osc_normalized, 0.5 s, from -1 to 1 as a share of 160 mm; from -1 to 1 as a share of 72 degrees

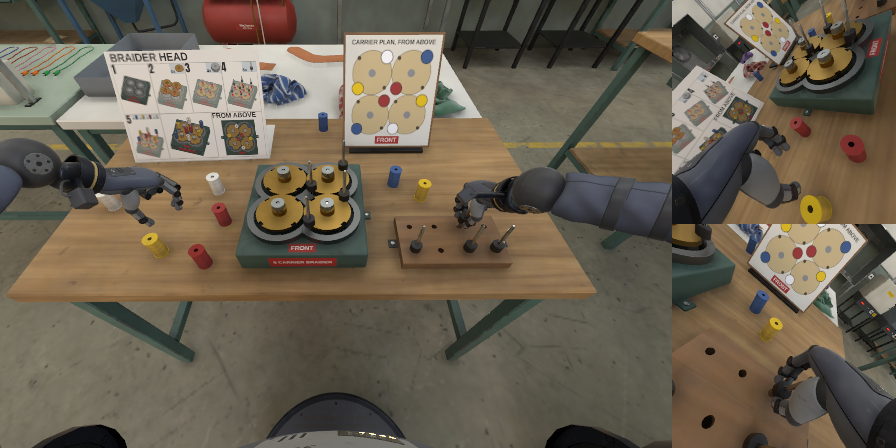R 547 -306 59, 0 0 -100, 100 4 0, 18, tips 15 29 124, 25 61 126, 6 63 125, -9 41 57, -21 40 52. L 524 382 107, 0 0 -100, -79 62 0, 47, tips 15 -16 125, 24 -78 125, 7 -78 125, -10 -40 66, -21 -39 59. Base. Head 0 52. Camera 126 0 569, 62 0 -78, 0 -100 0

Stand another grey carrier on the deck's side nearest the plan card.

[0.094, 0.250, 0.531, 0.000, 0.000, 0.000, 0.94, 0.003, 0.026, -0.012, -0.005, -0.014, -0.007, -0.004, -0.013, -0.007, -0.005, 0.013, -0.011, -0.003, 0.007, -0.003, 0.000, 0.000, 0.000, 0.000, 0.000, 0.000, 0.02, 0.000, 0.000, 0.000, 0.000, 0.000, 0.000, 0.000, 0.000, 0.000, 0.000, 0.000, 0.000, 0.000, 0.000, 0.000, 0.000, 0.000, 0.000, 0.000, 0.000]
